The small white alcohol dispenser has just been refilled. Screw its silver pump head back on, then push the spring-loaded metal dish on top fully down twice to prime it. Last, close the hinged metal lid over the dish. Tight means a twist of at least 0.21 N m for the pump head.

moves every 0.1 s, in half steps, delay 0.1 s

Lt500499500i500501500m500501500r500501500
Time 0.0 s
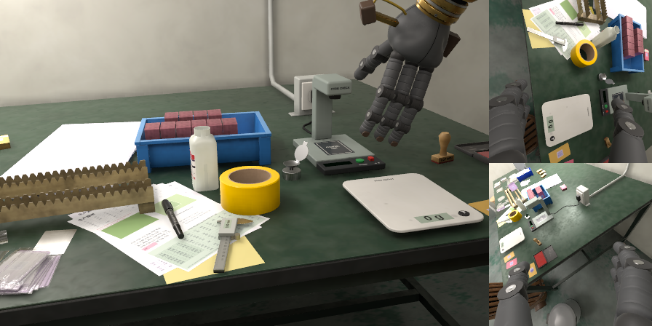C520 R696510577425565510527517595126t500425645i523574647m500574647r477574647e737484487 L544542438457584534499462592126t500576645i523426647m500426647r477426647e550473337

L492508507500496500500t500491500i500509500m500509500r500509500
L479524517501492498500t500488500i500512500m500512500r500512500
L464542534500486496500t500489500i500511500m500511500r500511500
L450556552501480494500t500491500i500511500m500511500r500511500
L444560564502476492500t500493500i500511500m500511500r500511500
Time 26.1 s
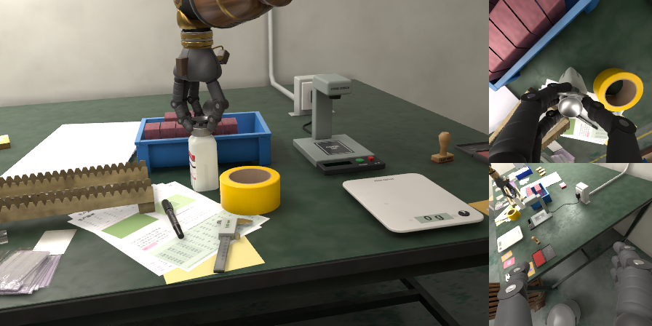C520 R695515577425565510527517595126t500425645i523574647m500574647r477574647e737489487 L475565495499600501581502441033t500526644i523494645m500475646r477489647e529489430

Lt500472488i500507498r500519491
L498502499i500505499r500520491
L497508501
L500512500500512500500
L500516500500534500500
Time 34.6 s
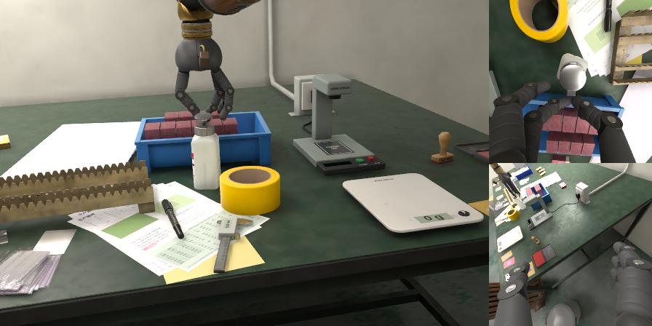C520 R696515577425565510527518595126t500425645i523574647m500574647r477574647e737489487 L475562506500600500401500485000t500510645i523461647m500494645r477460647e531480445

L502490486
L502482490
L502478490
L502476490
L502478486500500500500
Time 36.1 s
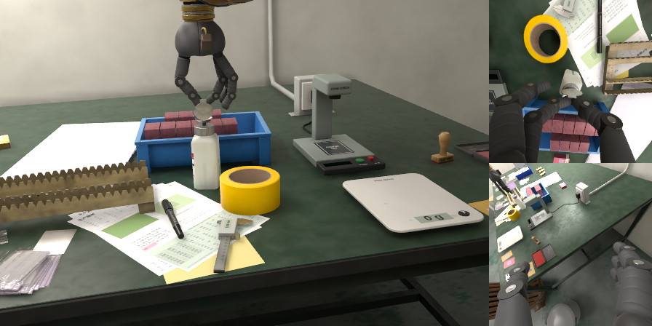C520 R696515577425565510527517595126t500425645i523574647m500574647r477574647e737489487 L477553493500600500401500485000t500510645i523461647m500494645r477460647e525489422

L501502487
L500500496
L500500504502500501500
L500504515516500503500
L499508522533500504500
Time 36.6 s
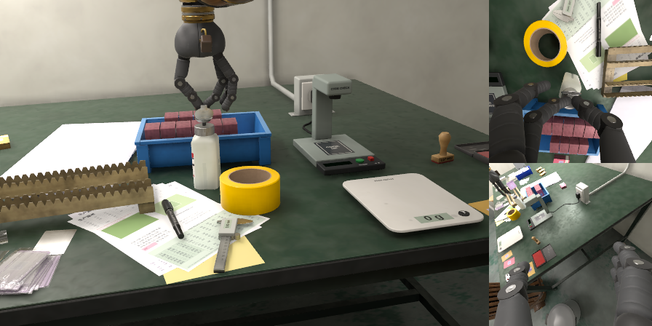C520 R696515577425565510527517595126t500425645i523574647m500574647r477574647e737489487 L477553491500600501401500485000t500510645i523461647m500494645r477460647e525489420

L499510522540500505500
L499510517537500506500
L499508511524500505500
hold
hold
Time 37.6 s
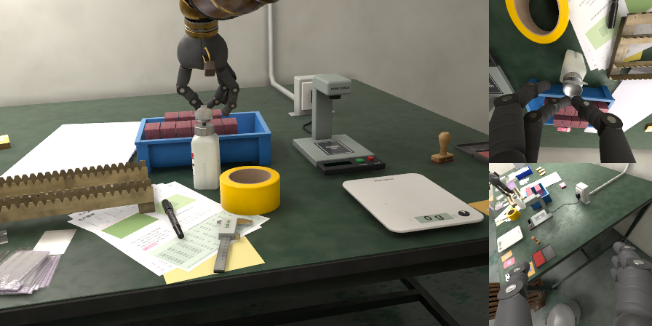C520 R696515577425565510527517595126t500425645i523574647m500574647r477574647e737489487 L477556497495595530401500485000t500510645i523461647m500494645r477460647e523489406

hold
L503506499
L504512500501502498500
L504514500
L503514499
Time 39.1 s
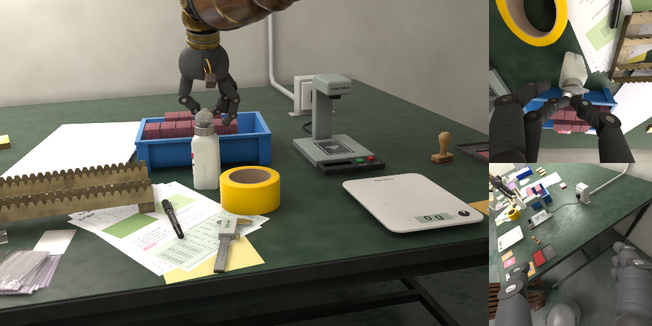C520 R696514576425565510527517595126t500425645i523574647m500574647r477574647e737489486 L477560497494595531401498486000t500508645i523461647m500493645r477460647e525491408

Lt500510504
L502520501t500511503
L502508501t500512502
L500498500t500511500
L498490499499500497500t500509499
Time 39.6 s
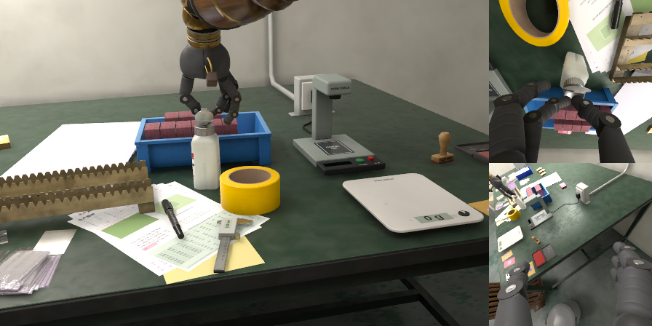C520 R696515577425565510527517595126t500425645i523574647m500574647r477574647e737489487 L478560497495595530401499486000t500511646i523461647m500494645r477460647e525491408

L498492499t500505499
Lt500497499
L501508498t500493500
L501520498t500493500
L500526500t500494500
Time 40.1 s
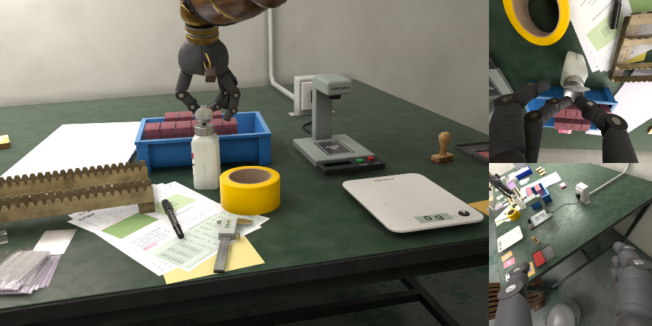C520 R695514577425565510527517595126t500425645i523574647m500574647r477574647e737489487 L477559497496595530401500486002t500515645i523461647m500495644r477460647e524491407

L503532499t500492500
L504532500t500490500
L506530501t500490500
Lt500491500
Lt500494499
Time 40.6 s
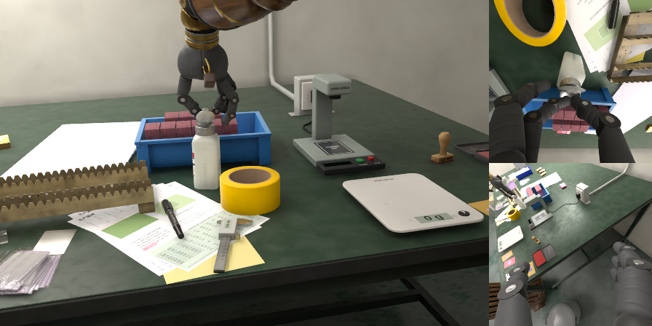C520 R696514576425565510527517595126t500425645i523574647m500574647r477574647e737489486 L476560497494595531401498486000t500507645i523461647m500493645r477460647e525491408

L508522502t500498499
L508510502t500503499
L505498503t500507499
L504486502t500510499
L503484499t500510499
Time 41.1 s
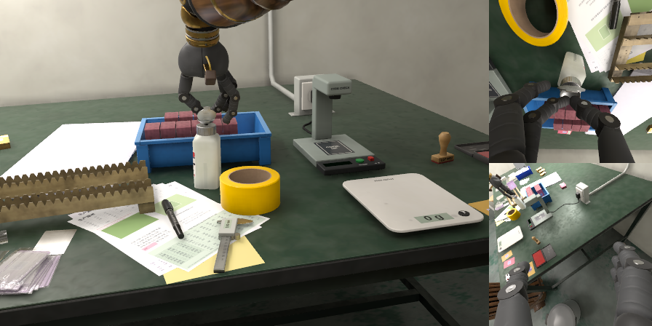C520 R696515577425565510527517595126t500425645i523574647m500574647r477574647e737489487 L477559497495595530401499486000t500507645i523461647m500492645r477460647e524491407

L501480498t500503501
Lt500497501
L500494500t500495501
Lt500495500
Lt500497500
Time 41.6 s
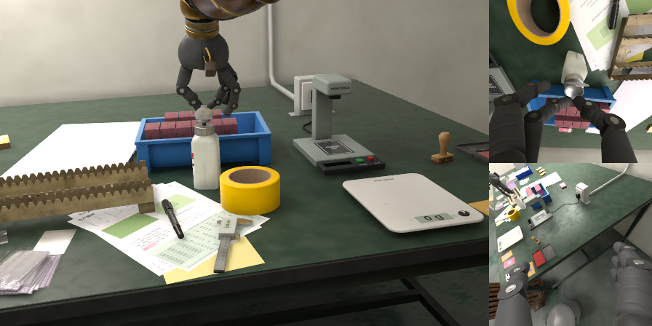C520 R696514577425565510527517595126t500425645i523574647m500574647r477574647e737489487 L477556497496595530401500486001t500514645i523461647m500495644r477460647e523490406

L501498498
L503484495
L502468486m500501500
L502460477
L504464467
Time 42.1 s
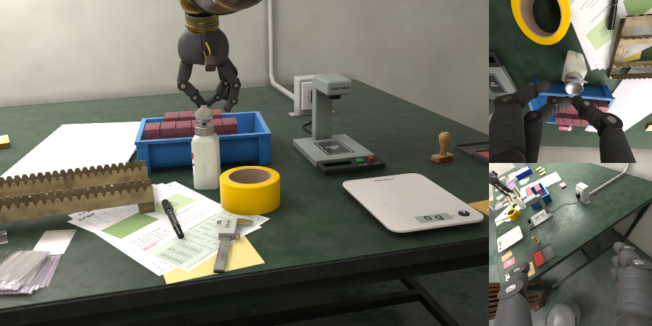C520 R696515577425565510527518595126t500425645i523574647m500574647r477574647e737489487 L478552496496595530401500486000t500511645i523461647m500495644r477460647e521488403

L505476456
L508490451
L508504453
L507514461
L505524476
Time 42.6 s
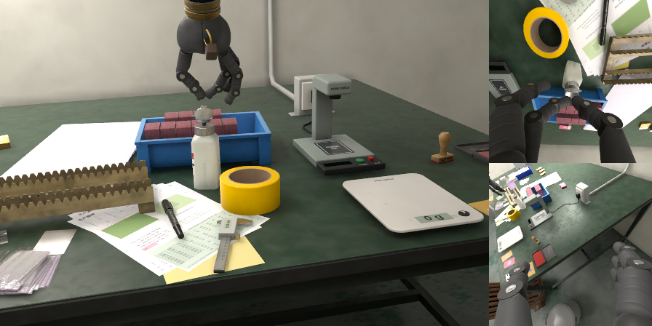C520 R696514577425565510527517595126t500425645i523574647m500574647r477574647e737489487 L479547484496595530401500486000t500511645i523461647m500495645r477460647e514477389

L500532491
L497530505
L498518514
L499504522
L497494525
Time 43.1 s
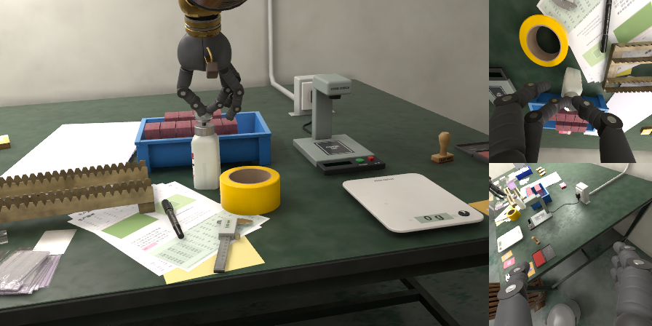C520 R695515577425565510527517595126t500425645i523574647m500574647r477574647e737489487 L479554483496595530401500486000t500511645i523461647m500495645r477460647e517481389

L495488529
L496486531
L496490533
L496500533
L495508531
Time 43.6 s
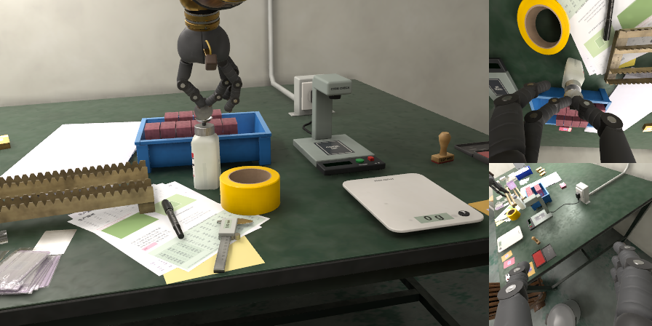C520 R696515577425565510527517595126t500425645i523574647m500574647r477574647e737489486 L478552491496595530401500486000t500511645i523461647m500495645r477460647e519485398

L497510525
L499510517
L499510511
L499508506
L498506504
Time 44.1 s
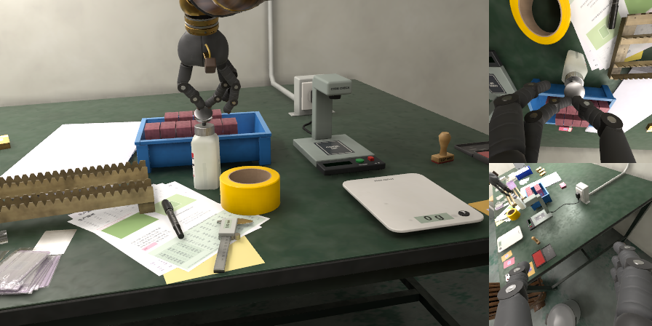C520 R696515577425565510527517595126t500425645i523574647m500574647r477574647e737489486 L478555497496595530401500486000t500511645i523461647m500495645r477460647e523489406

L499508502
L499508502
hold
L500502500
L501504498
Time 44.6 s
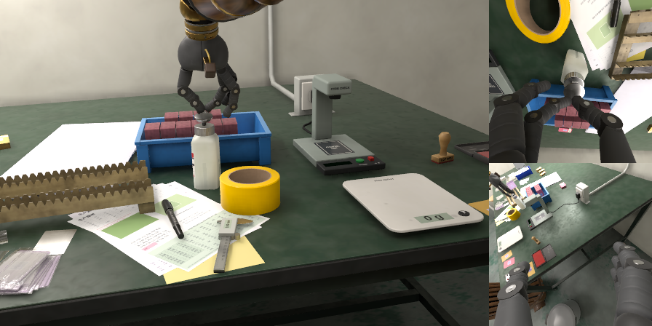C520 R696515577425565510527517595126t500425645i523574647m500574647r477574647e737489487 L477556498496595530401500486000t500511645i523461647m500495645r477460647e524490408

hold
L500502500
L500502500
L500502500
Lt500498500
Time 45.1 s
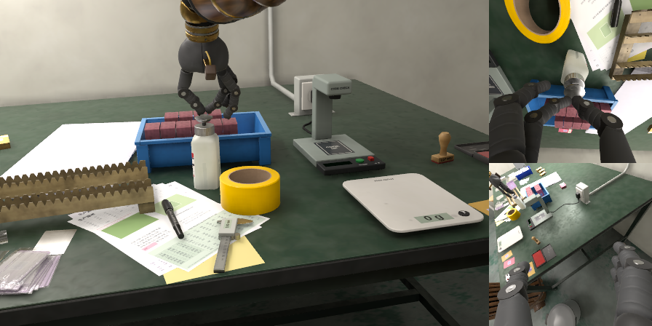C520 R696515577425565510527517595126t500425645i523574647m500574647r477574647e737489487 L477557498496595530401500486000t500511645i523461647m500495645r477460647e524490408

L500496500
L500490500t500497499
L498484499t500498499
L500482500t500499499
L502488501
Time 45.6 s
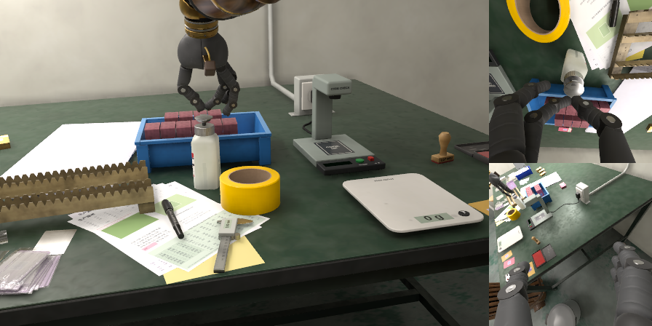C520 R695515577425565510527517595126t500425645i523574647m500574647r477574647e737489487 L477556498496595530401500486000t500510645i523461647m500494645r477460647e523490407

hold
L501498498
hold
L498498499t500512500i500516500m500483502r500517500
L500488500499500502500t500521500i500507500m500476502r500508500
L501474498497498505500t500529500i500497500m500471502r500497500
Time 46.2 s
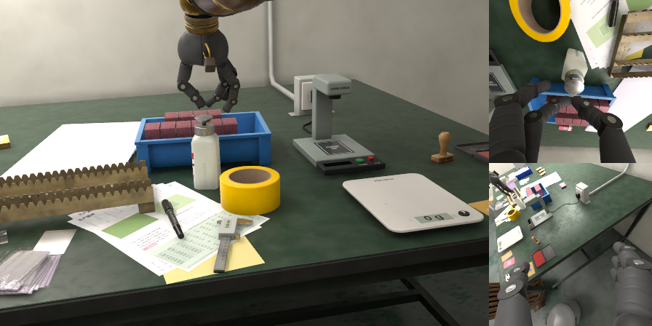C520 R696515577425565510527517595126t500425645i523574647m500574647r477574647e737489487 L477554498496595530401500486002t500511645i523463647m500492645r477463647e523489407

L503458497498498510500t500533500i500482500m500471501r500482500
L507448494497498512500t500533500i500475500m500470500r500475500
L517450488495498511500t500528499i500477499m500473499r500477499
L525456479495498511500i500485499r500485499
L535464472497498512500t500510499
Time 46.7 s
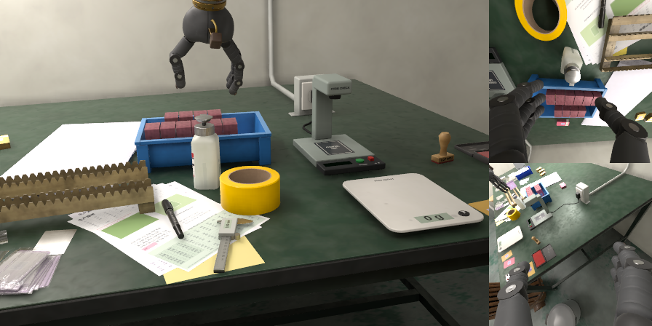C520 R696515577425565510527517595126t500425645i523574647m500574647r477574647e737489487 L479543497487595527402491485087t500553646i523446647m500448648r477446647e520486402

L537472469497500512500
L538476467495500511500i500499500
L536478470496498509500
L528484478497498507500
L517490486498500504500
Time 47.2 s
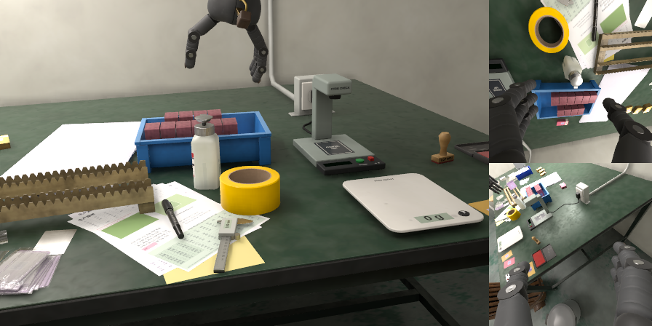C520 R696515577425565510527517595126t500425645i523574647m500574647r477574647e737489487 L488535488476594523403480484104t500562645i523439646m500440647r477439647e516480390

L507496494499500502500
hold
hold
L501500498
hold
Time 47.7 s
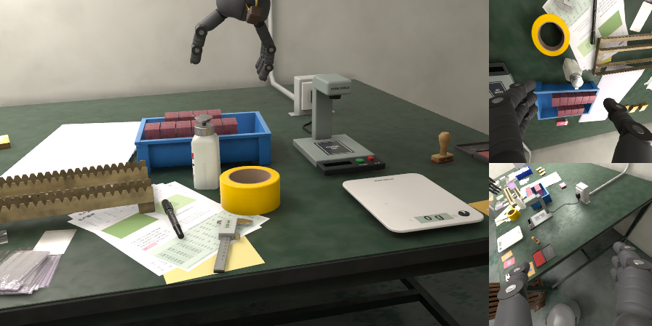C520 R695515577425565510527517595126t500425645i523574647m500574647r477574647e737489487 L491534487474594523404478484105t500562645i523439646m500440647r477439647e515478388

hold
hold
hold
hold
hold
